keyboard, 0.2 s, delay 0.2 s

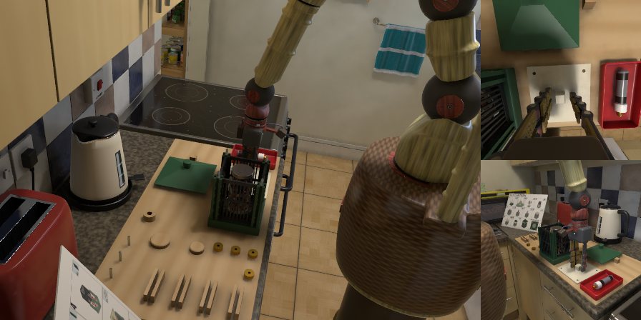R 106 786 1152, 0 100 0, 17 0 99, 40. Camera 1738, 6 54 84, 99 -11 0

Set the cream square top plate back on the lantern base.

> x30
